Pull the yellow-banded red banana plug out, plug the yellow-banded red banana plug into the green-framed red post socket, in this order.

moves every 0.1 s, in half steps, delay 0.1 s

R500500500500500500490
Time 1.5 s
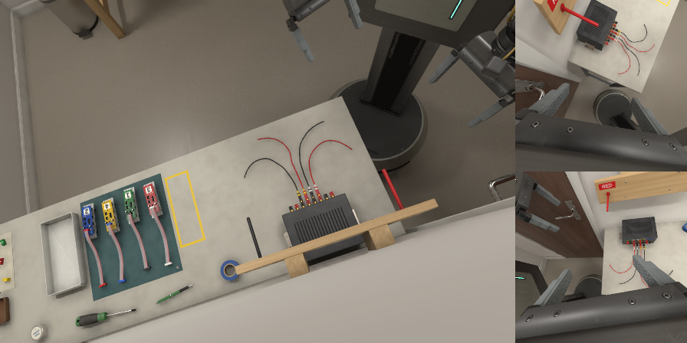C572 R517647360539574445415506448110e438608433 L574662328465592480451500587110e655586317

R498508497
R496520489500502500480
R489536478498504501500
R484550470497504499490
R480564463497504499500
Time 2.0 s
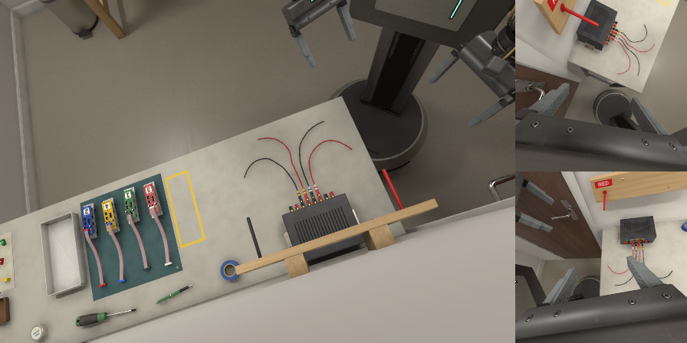C572 R515654356538573443414505449080e437612429 L574662328465591480451500587110e655586317

R478576455497506499490
R476582452496508500500
R475586450496508500490e488554465
R475586450496508500500
R473586451496508500490
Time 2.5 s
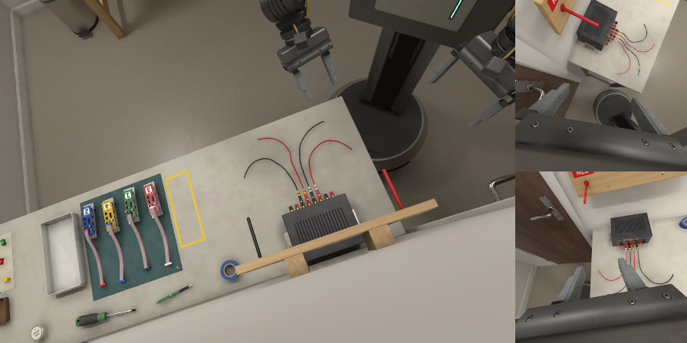C572 R509675343534571439411504455060e433626420 L574662328465591480451500587110e655586317

R473586451496508500500
R475586450496508500490
R475586450496508500500
R475584450496508500490e496570486
R473584451494508501500e498568485
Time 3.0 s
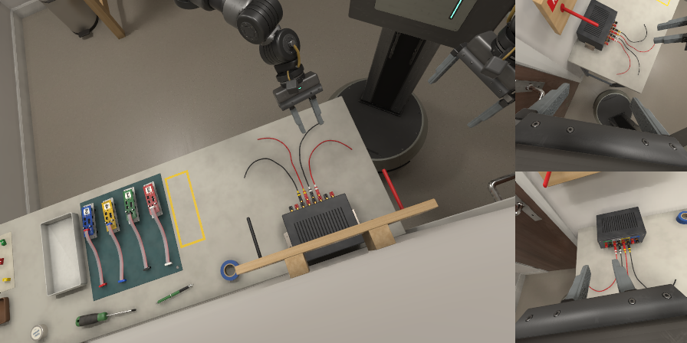C572 R502698330530569435408503460030e432645413 L574662328465591480451500587110e655586317

R473584451494508501490e500568488
R473586451496508500500
R474584448496506500490
R476580452496506500500
R478570459496506500500
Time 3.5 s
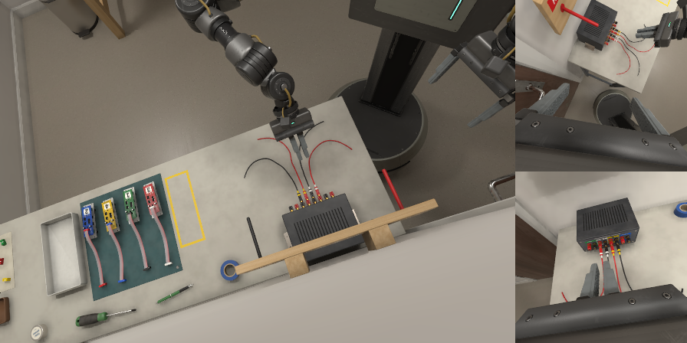C572 R495720317526567431406501466009e433663410 L574662328465591480451500587110e655587317

R482554466496506500500
R486542473
R491530482497504499500
R494518490
R496510493
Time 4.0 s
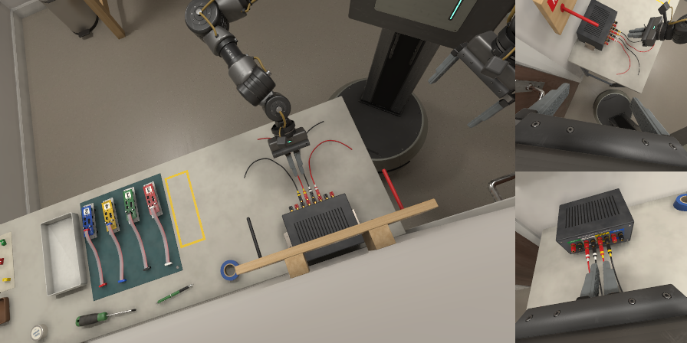C572 R492731311523566428405500469009e435672408 L574662328465591480451500587110e655587317

hold
hold
R501502497
R503508493
R504514488
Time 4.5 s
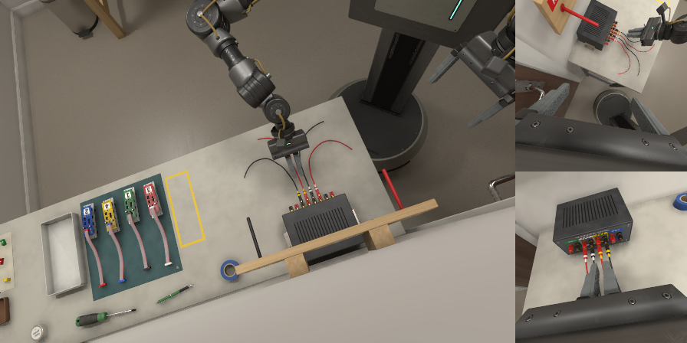C572 R492732310523566428405500469009e436673408 L574662328465591480451500587110e655587317

R506522483
R506528478
R507530477500498500500
R506528478
R504524484
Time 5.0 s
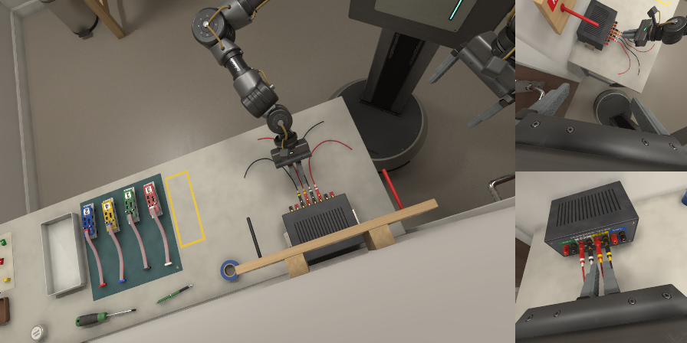C572 R494739304524566429405500468009e439677403 L574662328465592480451500587110e655587317

R504518488
R504514491
R503512493
R501508495e505498492
R500506496
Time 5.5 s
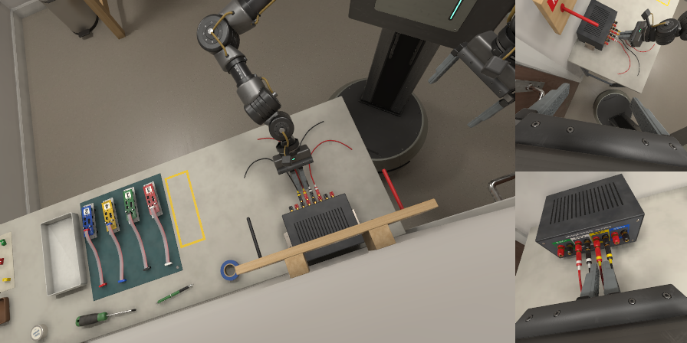C572 R495743302524566429405500468009e441680401 L574662328465591480451500587110e655587317

hold
hold
hold
R500502500500500500491
hold
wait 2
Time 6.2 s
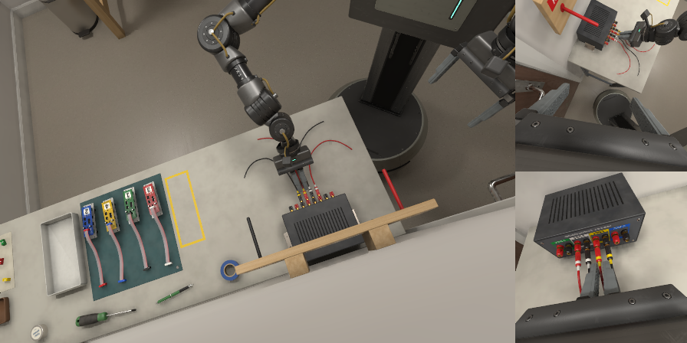C572 R495744302524565428405500468005e441679401 L574662328465591480451500587110e655586317

R499500498
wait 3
R497500502
R497500507
R496500512
R494500517
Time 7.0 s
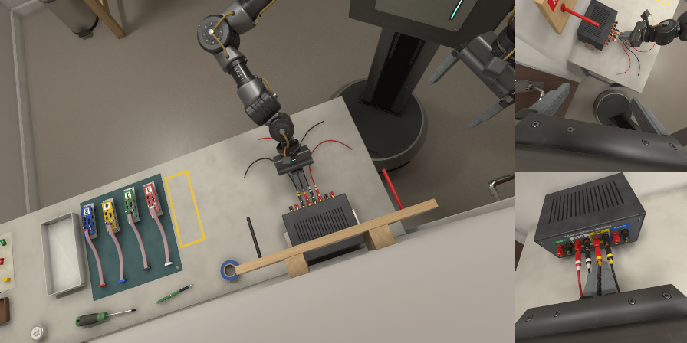C572 R495744302524565428405500468004e441680401 L574662328465592480451500587110e655586317

R491500524
R489500528
R488500530
R490500527
R495498519
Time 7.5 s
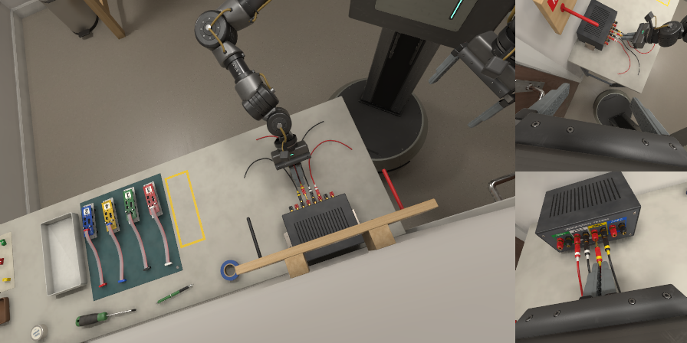C572 R492743308524565428405500469004e438679406 L574661329465591480451500587110e655586317

R498494513
R499482510
R504472507
R518472510
R538480512
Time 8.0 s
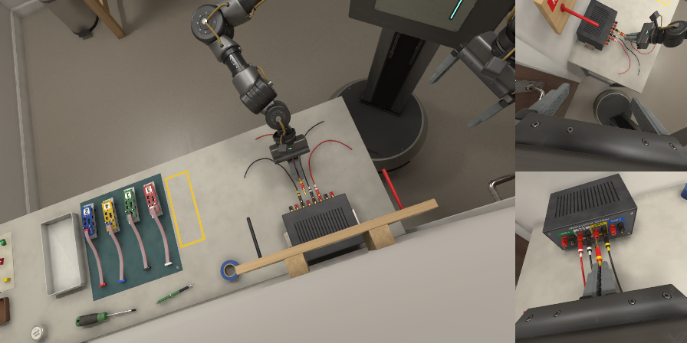C572 R493739310524565428405500468004e437677408 L574662328465592480451500587110e655586317

R554492517
R563498516
R561504517
R550510514
R534518506
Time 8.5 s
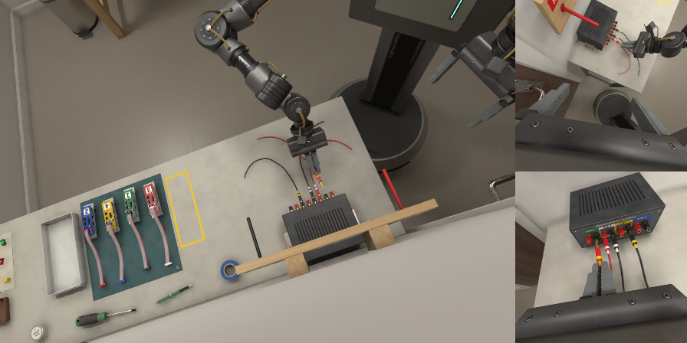C572 R508738314524566428405500468004e440680402 L574662328465592480451500587110e655586317

R518524499
R507522496
R502516496
R502510499
hold
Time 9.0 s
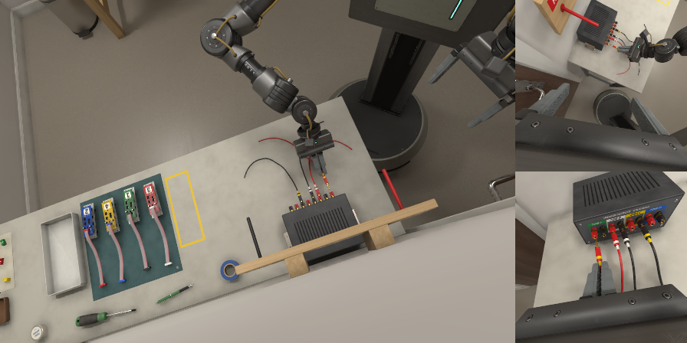C572 R511743314524566428405500468004e442684401 L574662328465592480451500587110e655586317

hold
R499500498
hold
hold
R502500496
R503500493
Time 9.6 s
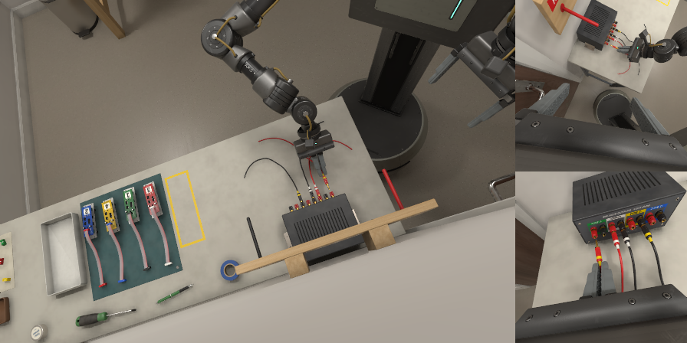C572 R510744314524566428405500468004e442684401 L574662328465592480451500587110e655586317

R504498491
R504498491e504492488
R504500491
R504500488
R503500486
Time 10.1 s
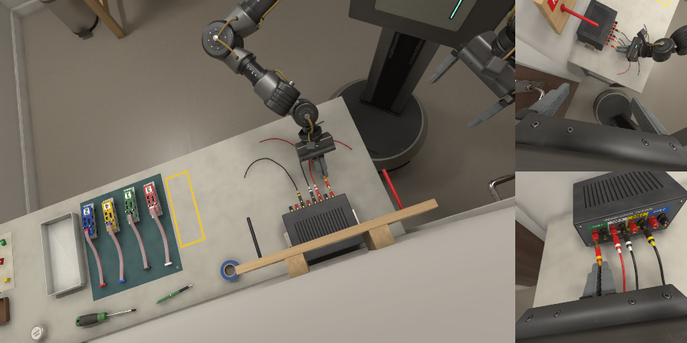C572 R512743311524565428405500468004e444683398 L574662328465591480451500587110e655586317

R504500484
R505500481
R506500478
R506498478
R507498473
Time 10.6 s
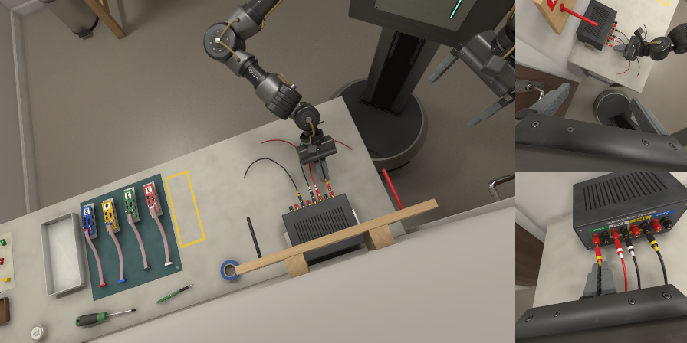C572 R512744309524566429405500468004e445683396 L574661329465591480451500587110e655586317

R507498473
R507498473 L503502493
R504498484
R501498490
R500498496
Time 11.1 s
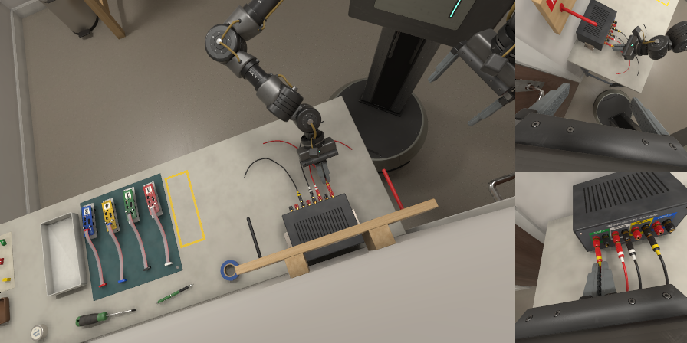C572 R513744308524566429405500468004e446683395 L574661329465591480451500587110e655586317

R497498502
R498498504 L499500498
L498500501
R497500502
hold
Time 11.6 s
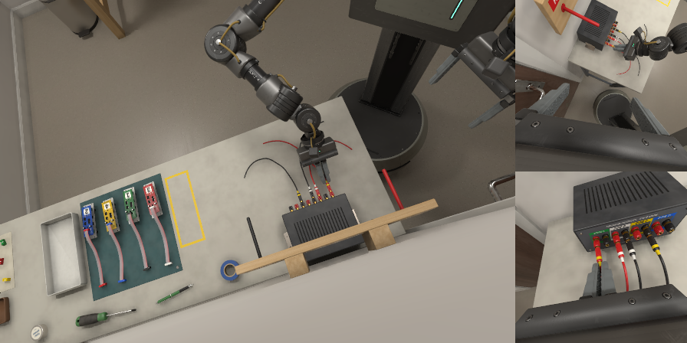C572 R513744308524566429405500468004e445683396 L574662328465592480451500587110e655586317

R497500502500502500516
L498500501
hold
hold
hold
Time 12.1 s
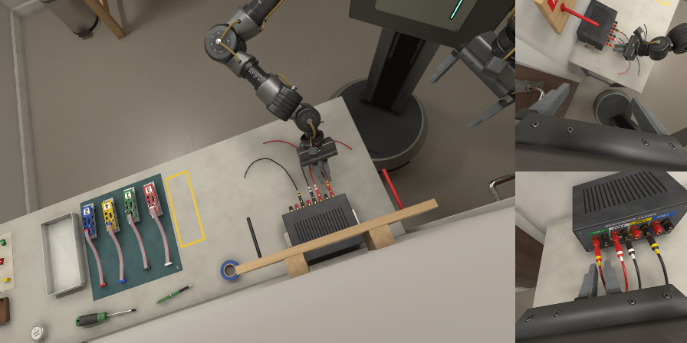C572 R512744308524565428405501469020e445683396 L574662328465592480451500587110e654586317

hold
R503498501
R500492504
R497486511
R493478516
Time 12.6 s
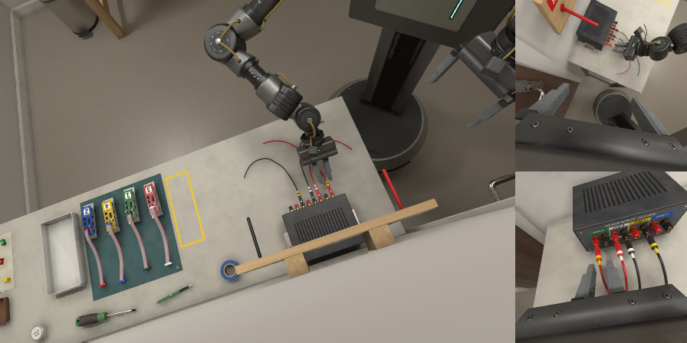C572 R512743309524566428405500469020e444682397 L574662328465592480451500587110e654586317

R492470521500498500520
R491464528
R490460534501500502540
R489454537501500502540
R488454538500500500540
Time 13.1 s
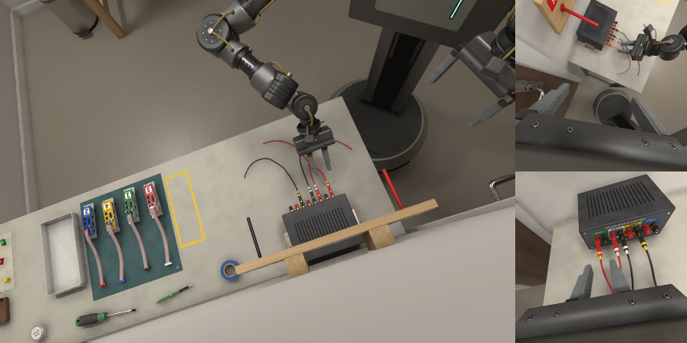C572 R510735315524566428405500468038e440677401 L574662328465592480451500587110e654586317

R489458537500500500534
R491464531500500500540
R492472521500500500529
R495482515e492474507 L502500499
R498492508e497484502
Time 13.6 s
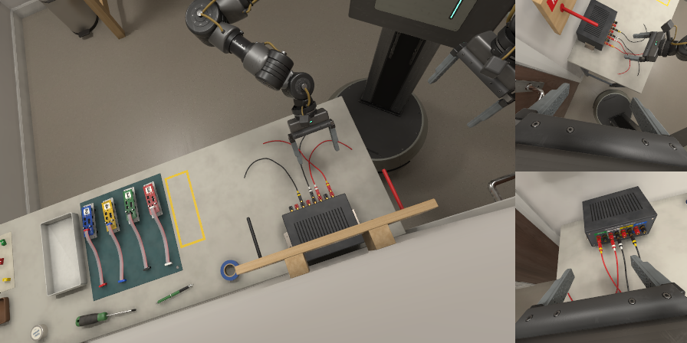C572 R507724324524565428405500469110e435668406 L574662328465592480451500587110e655586317

hold
hold
hold
R500500500
hold
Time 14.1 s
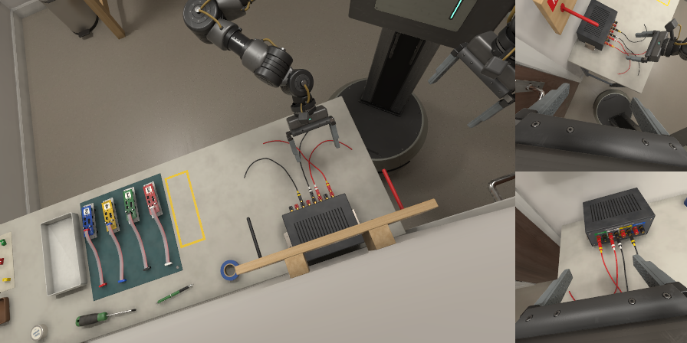C572 R507724324524566428405500469110e435668406 L574662328465592480451500587110e655587317

hold
hold
hold
hold
